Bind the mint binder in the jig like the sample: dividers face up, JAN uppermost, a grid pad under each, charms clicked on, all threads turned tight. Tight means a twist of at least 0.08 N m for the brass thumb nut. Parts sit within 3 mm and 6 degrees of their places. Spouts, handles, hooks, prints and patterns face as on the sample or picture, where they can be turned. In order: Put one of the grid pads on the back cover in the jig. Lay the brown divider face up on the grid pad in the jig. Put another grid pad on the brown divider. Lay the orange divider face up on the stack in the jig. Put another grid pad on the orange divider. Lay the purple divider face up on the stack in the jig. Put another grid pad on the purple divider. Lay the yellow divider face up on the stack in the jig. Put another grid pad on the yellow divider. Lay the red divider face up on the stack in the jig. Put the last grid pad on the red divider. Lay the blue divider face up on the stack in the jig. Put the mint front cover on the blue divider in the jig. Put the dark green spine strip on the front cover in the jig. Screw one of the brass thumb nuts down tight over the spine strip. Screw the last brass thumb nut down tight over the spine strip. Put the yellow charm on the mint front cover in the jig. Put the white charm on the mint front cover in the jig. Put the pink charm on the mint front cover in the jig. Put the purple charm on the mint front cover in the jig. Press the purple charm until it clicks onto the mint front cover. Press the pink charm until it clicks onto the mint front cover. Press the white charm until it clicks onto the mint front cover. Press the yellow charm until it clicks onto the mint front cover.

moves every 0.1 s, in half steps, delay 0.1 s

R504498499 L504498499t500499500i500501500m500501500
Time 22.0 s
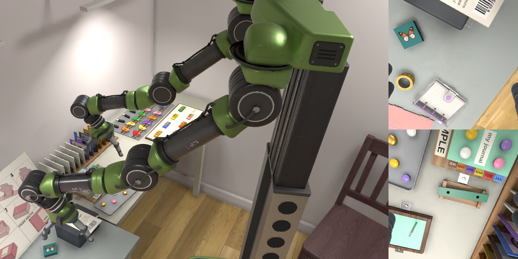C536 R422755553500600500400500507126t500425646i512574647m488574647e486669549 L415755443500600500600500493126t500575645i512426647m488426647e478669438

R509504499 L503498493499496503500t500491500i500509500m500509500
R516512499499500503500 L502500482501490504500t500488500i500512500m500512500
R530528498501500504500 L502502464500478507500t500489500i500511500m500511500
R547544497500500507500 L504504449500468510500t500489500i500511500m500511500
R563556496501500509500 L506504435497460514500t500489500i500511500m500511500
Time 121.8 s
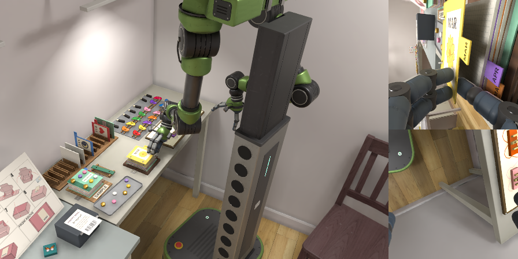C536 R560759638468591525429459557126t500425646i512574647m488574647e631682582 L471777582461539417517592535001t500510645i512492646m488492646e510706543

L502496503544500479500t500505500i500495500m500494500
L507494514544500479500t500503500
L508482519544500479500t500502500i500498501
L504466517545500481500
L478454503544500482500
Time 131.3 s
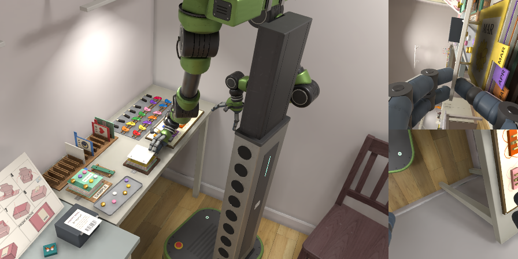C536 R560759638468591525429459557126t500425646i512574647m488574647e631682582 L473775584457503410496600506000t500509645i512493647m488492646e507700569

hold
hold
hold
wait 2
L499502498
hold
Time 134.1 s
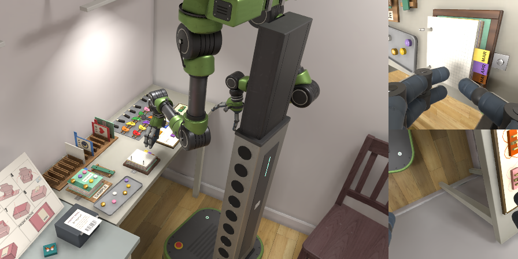C536 R560759638468591526429459557126t500425646i512574647m488574647e631682582 L467769589477584451536554576011t500515645i512487647m488486646e516706528

L370476551537500484500
L368478552537500484500t500501500
L370478551537500484500
L369478549539500483500
L370478548539500483500
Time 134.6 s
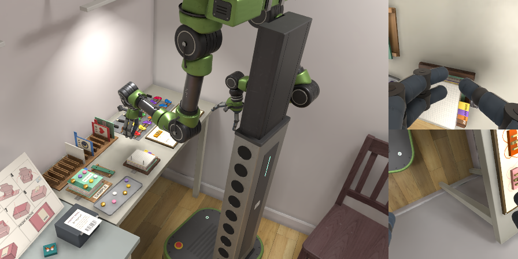C536 R560759638468591526429459557126t500425646i512574647m488574647e631682582 L440764601490597478542524588012t500515645i512486647m488486646e501705544

L373478549537500484500
L385480545534500486500
L401484537531500488500
L431498526522500492500
L457510515514500495500
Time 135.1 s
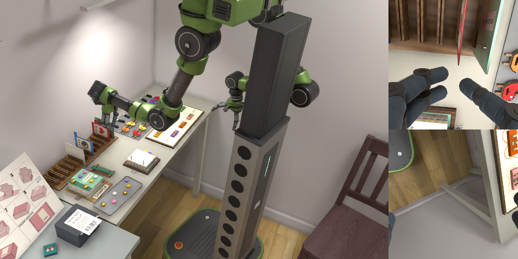C536 R560759638468591526429459557126t500425646i512574647m488574647e631682582 L418761611501600500543499590012t500515645i512486647m488486646e484701551

L481512508
L492508503
hold
hold
hold
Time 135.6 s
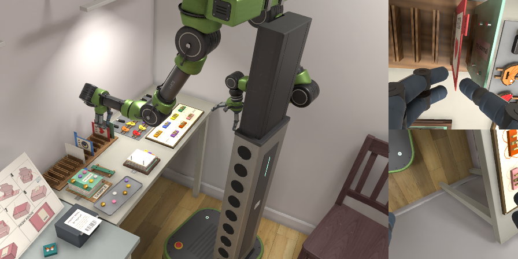C536 R560759638468591526429459557126t500425646i512574647m488574647e631682582 L412763613503600506543493590012t500515645i512486647m488486646e478698553

L502498499
hold
hold
L504496499
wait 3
L502506499504500499500
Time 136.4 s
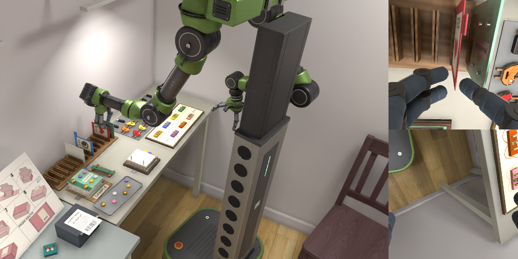C536 R560759638468591526429459557126t500425646i512574647m488574647e631682582 L412762613503600506543493590012t500515645i512486647m488486646e478698553

L500514500506498498500
L502522499
L502522499503500498500
L503516501
hold
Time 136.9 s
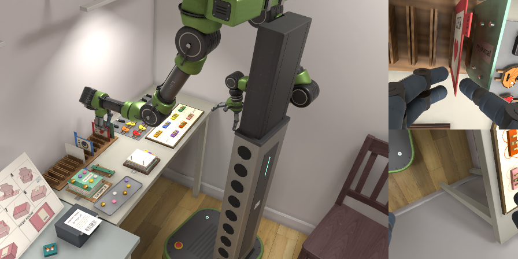C536 R560759638468591526429459557126t500425646i512574647m488574647e631682582 L412766613504600509542490590012t500515645i512486647m488486646e478698553

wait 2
L502498499
hold
L502500499498500501500t500495500i500506499m500505500
L503502501495500503500
L503502505492500506500i500506500
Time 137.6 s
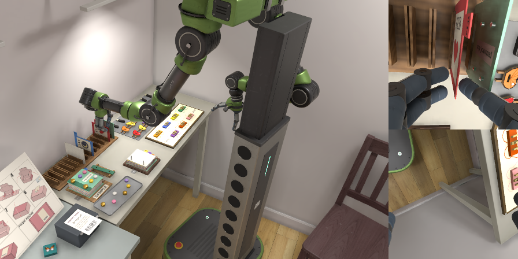C536 R560759638468591526429459557126t500425646i512574647m488574647e631682582 L412767613504600508543490590008t500514645i512488647m488488647e477698553

L505500507491500504500t500495500i500505500m500505500
L503500505491500504500t500495500i500504500m500505500
Li500504500
L503498501t500499499i500502499m500501499
L502496499t500496497i500504498m500503498
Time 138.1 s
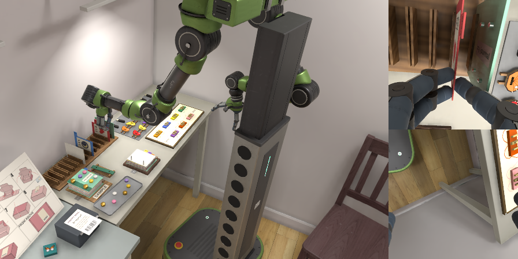C536 R560759638468591526429459557126t500425646i512574647m488574647e631682582 L412767614502600503543497590000t500509646i512493647m488493647e478698555

L502494499497500502500t500492496i500507497m500506497
L503488501491500504500t500491496m500506497
L504482502486500507500
L504474502480500509500i500507497m500506497
L510458500478500510500
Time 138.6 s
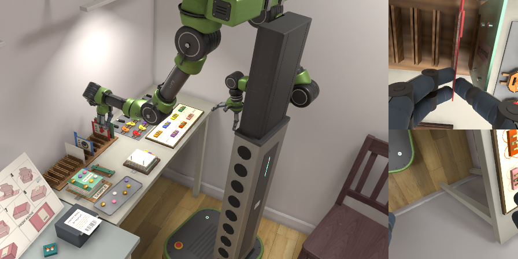C536 R560759638468591526429459557126t500425646i512574647m488574647e631682582 L412765614499600497543503590000t500508645i512494647m488494646e479698555

L520438498480500509500
L543434495478500510500
L572446492470500513500
L597464489463500516500
L610478487458500520500
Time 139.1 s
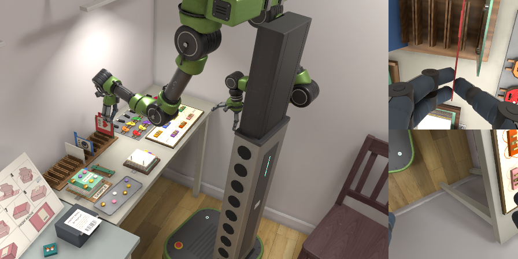C536 R560759638468591526429459557126t500425646i512574647m488574647e631682582 L422754613490597477542525587000t500508645i512494647m488494646e487701556

L610486483456498521500
L605494479456498521500
L596502473456500521500
L588508466456500521500
L582516460456500521500
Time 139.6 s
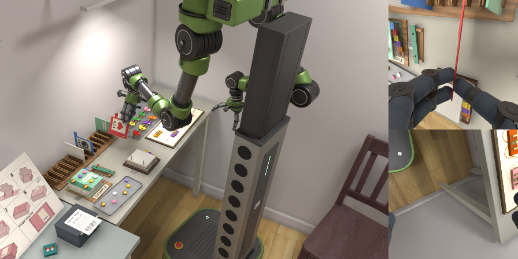C536 R560759638468591526429459557126t500425646i512574647m488574647e631682582 L441753609477585452536553576000t500508645i512494647m488494646e498703554

L576520455456500521500
L571524451455500519500
L567526449455500519500
L566528447456500521500
L566530447456500521500
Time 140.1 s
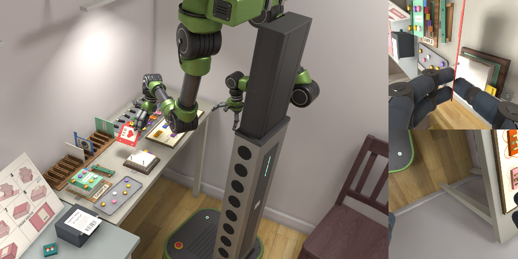C536 R560759638468591526429459557126t500425646i512574647m488574647e631682582 L457757597465558427525581553000t500508645i512494647m488494646e506705550

L563530447456500521500
L563530447456500521500
L560530449459500518500
L554530455464500518500
L543532463472500512500
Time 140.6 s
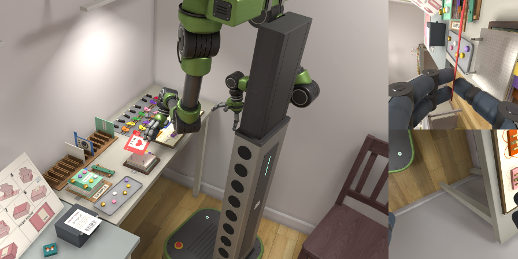C536 R560759638468591526429459557126t500425646i512574647m488574647e631682582 L469763587459528414512596526000t500508645i512494647m488494646e509705550

L527534476481500508500
L514530485
L507520493
L502510496498500501500
hold
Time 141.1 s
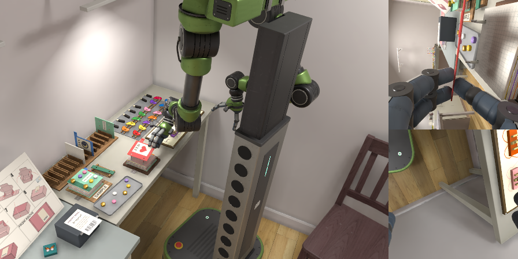C536 R560759638468591526429459557126t500425646i512574647m488574647e631682582 L473768583458519412508598517000t500508645i512494647m488494646e509705552

hold
hold
L500506500503500501500
L501512502507502503500
L501518502
L500518500504502502500
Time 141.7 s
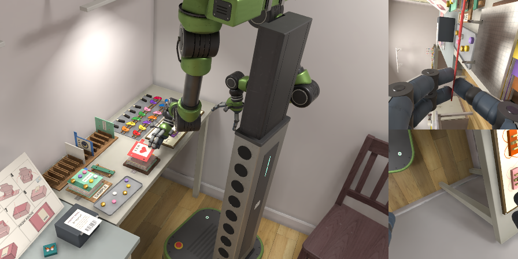C536 R560759638468591526429459557126t500425646i512574647m488574647e631682582 L473769584457520412507598519000t500508645i512494647m488494646e509705552

L500518500506502501500
L501518497506502498500
L501518497508500497500
L501516497508500497500t500493497i500508496m500505498
L499510498506500498500
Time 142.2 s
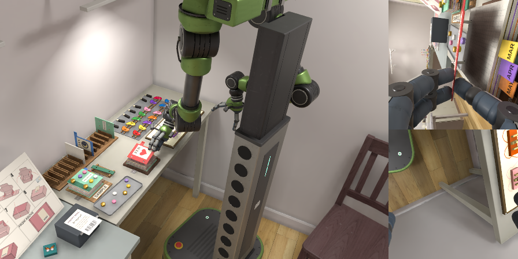C536 R560759638468591526429459557126t500425646i512574647m488574647e631682582 L473773584456524413508597523000t500508645i512494646m488494646e510705552

L499506498
hold
L499500498502500499500
hold
hold
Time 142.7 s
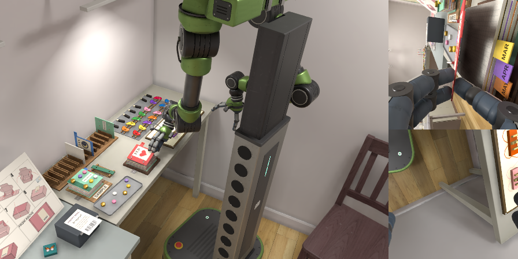C536 R560759638468591526429459557126t500425646i512574647m488574647e631682582 L472774583456526414509597525000t500508645i512494646m488493646e510705551

L502500499
hold
hold
L499502498
hold
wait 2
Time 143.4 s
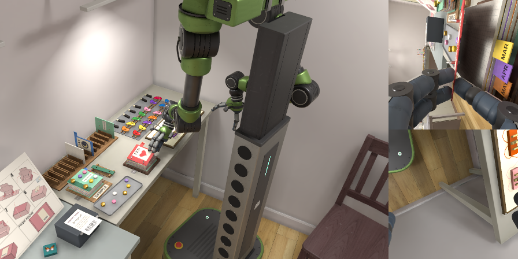C536 R560759638468591526429459557126t500425646i512574647m488574647e631682582 L472774583456526414509596525000t500508645i512494646m488493646e510705551

L501500497507500495500t500495498i500506498m500504499
L499500496513500491500t500498499i500502499m500501499
L498500494526498485500t500501500i500499500m500499500
L497500492535498481500t500502500i500498500m500498500
L496500491540498477500t500503500i500497500m500497500
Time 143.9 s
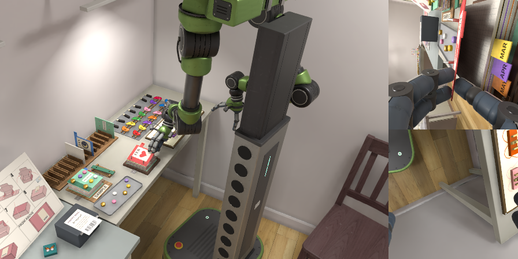C536 R560759638468591525429459557126t500425646i512574647m488574647e631682582 L472775583459536416514593533000t500509645i512493647m488492646e510706544

L497500492542500476500t500504500i500496500m500496500
L501498504545500477500t500505500i500494500m500495500
L506494515546500478500
L505472518546500478500
L495452511547500480500
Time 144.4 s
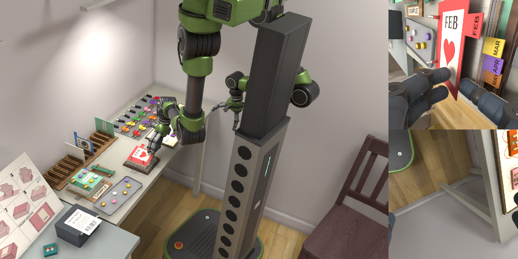C536 R560759638468591526429459557126t500425646i512574647m488574647e631682582 L472775584467563430527577557010t500514645i512488646m488487646e513707533

L457446498542500480500
L417454482537500484500
L383466474531500486500
L363474471526500489500
L356480471525500490500
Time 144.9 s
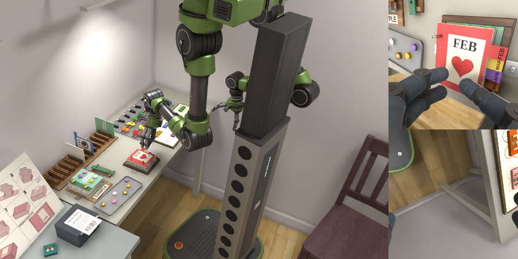C536 R560759638468591526429459557126t500425646i512574647m488574647e631682582 L460767583478586454537551577012t500515645i512486647m488486646e518706529

L352482469525500490500
L354484467525500490500
L352484466523500491500
L354484467523500491500
L354482467522500490500
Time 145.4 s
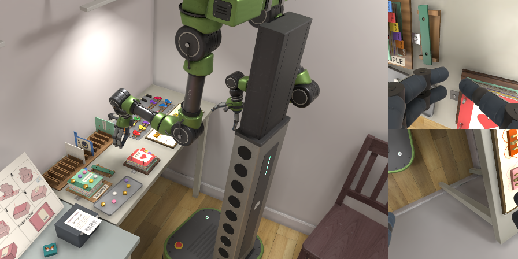C536 R560759638468591526429459557126t500425646i512574647m488574647e631682582 L430764578486594469540534585012t500515645i512486647m488486646e504706539

L354482467524500489500
L356482468525500490500
L369484469523500491500
L386488472519500492500
L418500479514500495500
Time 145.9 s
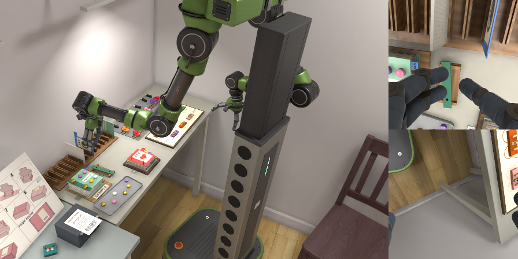C536 R560759638468591526429459557126t500425646i512574647m488574647e631682582 L403761573493598484542517589012t500515645i512486647m488486646e483701543

L448512488508500497500
L477514494
hold
hold
hold
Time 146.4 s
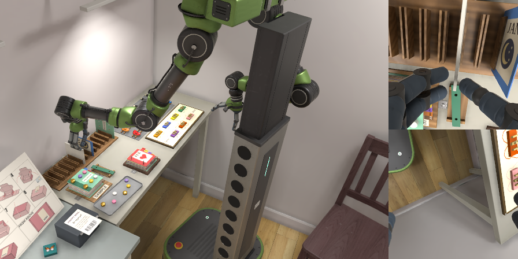C536 R560759638468591526429459557126t500425646i512574647m488574647e631682582 L392763570496599490543511590012t500515645i512486647m488486646e471696543

hold
hold
hold
L503496501
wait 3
L503508501
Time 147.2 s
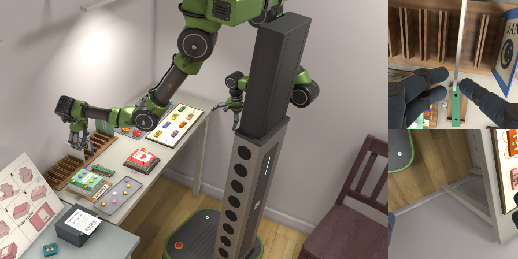C536 R560759638468591526429459557126t500425646i512574647m488574647e631682582 L392762570496599490543511590012t500515645i512486647m488486646e471696543

L503518501
L503524501
L500522500
L500516500
hold
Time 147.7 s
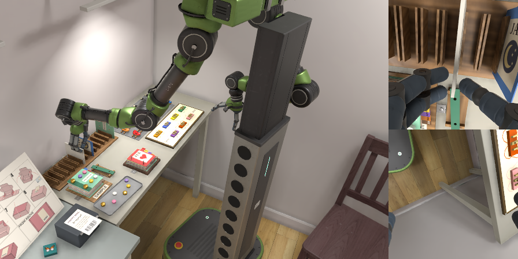C536 R560759638468591526429459557126t500425646i512574647m488574647e631682582 L392766571496599490543511590012t500515645i512486647m488486646e470696543

hold
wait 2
L503500501t500496500i500505500m500505500
L503502501
Li500505500
L502502499t500496500i500505500m500505500
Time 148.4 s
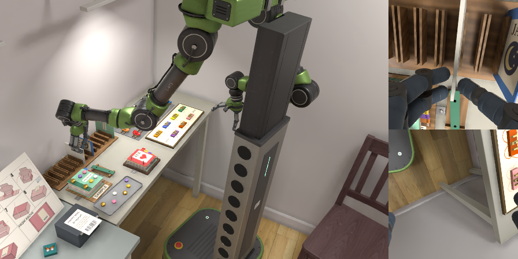C536 R560759638468591526429459557126t500425646i512574647m488574647e631682582 L392767571496599490543511590005t500512645i512490647m488490647e470696543

L502500499t500496500i500505500m500505500
Lt500498500i500505500m500505500
L503496501t500498499i500502499m500502499
L503492501t500494497i500504497m500504497
L503478501t500491495i500506496m500505496
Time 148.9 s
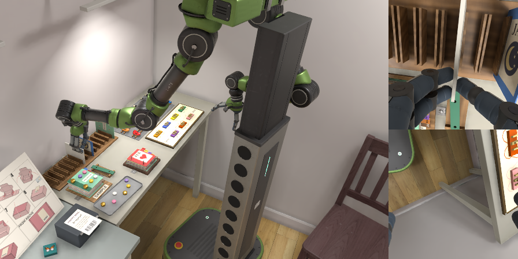C536 R560759638468591526429459557126t500425646i512574647m488574647e631682582 L392768571496599490542511590001t500511646i512493647m488493647e470696543

L504460499t500492496m500505497
L513436498497500502500t500492497m500506498
L527420496491500504500i500507497
L556430493478500510500
L585450490467500516500
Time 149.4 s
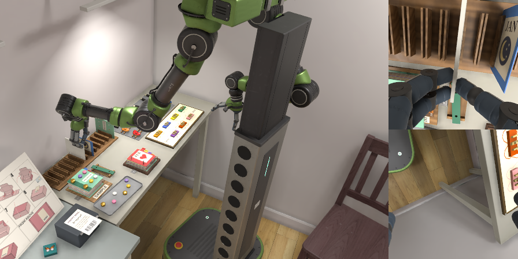C536 R560759638469591526429459557126t500425646i512574647m488574647e631682582 L393759570495599489542513590000t500509645i512493646m488493646e473697543

L607470489459500518500
L614480489458500520500
L612490493455500519500
L608498498455498519500
L604506506456498521500
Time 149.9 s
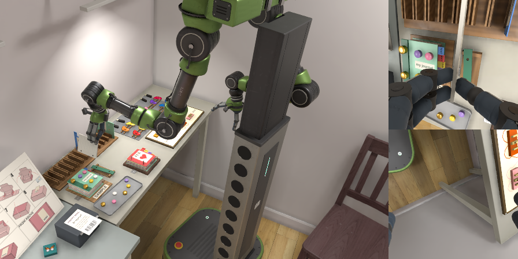C536 R560759638468591526429459557126t500425646i512574647m488574647e631682582 L412752568482591463539541582000t500509645i512493646m488493646e495705542

L601512513456500521500
L600518521456500521500
L596524526456500521500
L594528530456500521500
L592530534456500521500
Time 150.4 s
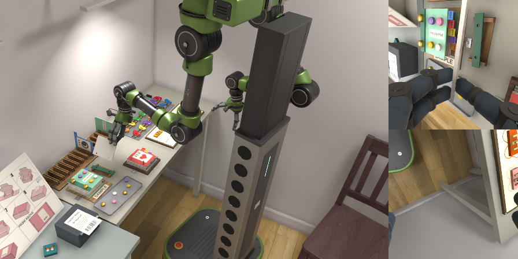C536 R560759638468591526429459557126t500425646i512574647m488574647e631682582 L433754570471572437531570565000t500509645i512493646m488493646e509706538

L592532534456500521500
L592532534456500521500
L592534534456500521500
L592534531456500521500
L590532532458500520500
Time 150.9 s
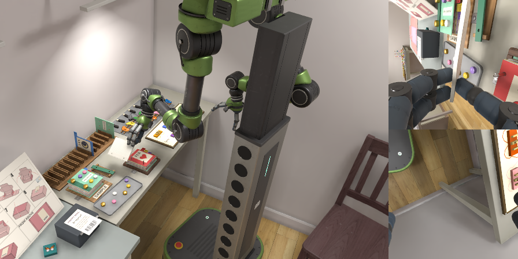C536 R560759638468591526429459557126t500425646i512574647m488574647e631682582 L453761577461540417517592536000t500509645i512493646m488493646e509706542

L589532531458500520500
L581532529461500517500
L570534524467500516500i500506498m500507497
L549534515478500510500
L530534508487500506500
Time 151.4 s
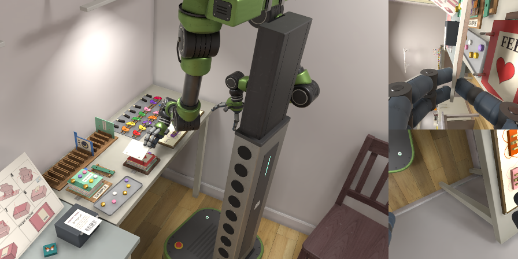C536 R560759638468591526429459557126t500425646i512574647m488574647e631682582 L469766582457512410505599511000t500509645i512493646m488493646e508704555

L514526503494498502500
hold
hold
hold
hold
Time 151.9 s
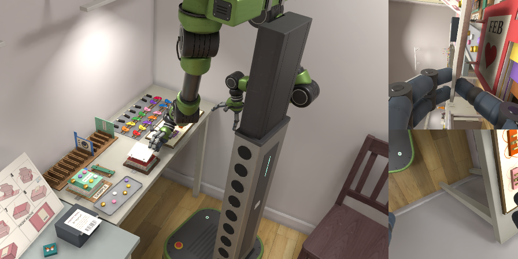C536 R560759638468591526429459557126t500425646i512574647m488574647e631682582 L473771584457505410502600504000t500509645i512493647m488493646e508702563

hold
hold
hold
L498500497
hold
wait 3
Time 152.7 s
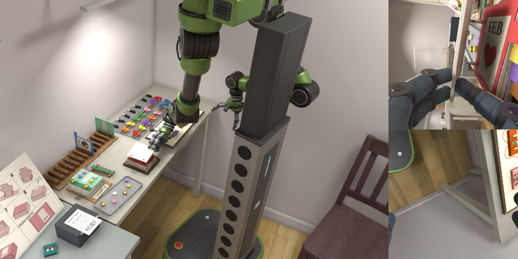C536 R560759638468591526429459557126t500425646i512574647m488574647e631682582 L472771583457505410503600505000t500509645i512493647m488493646e508702562

L500504500496502505500
L500508500494502509500
L501510502491502511500
L503512501491500511500
L503514501494500509500
L502516499
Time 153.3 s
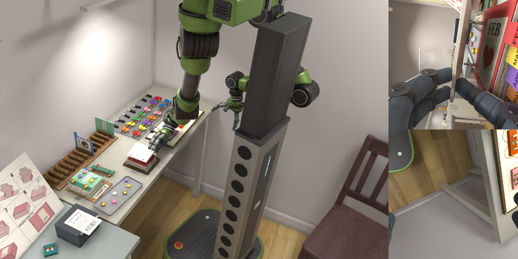C536 R560759638468591526429459557126t500425646i512574647m488574647e631682582 L472773584457498410497600500000t500509645i512493647m488493646e507699570

L501512497501500502500
L499508498506500498500
L501502497509500496500
L501498497509500496500
L501496497
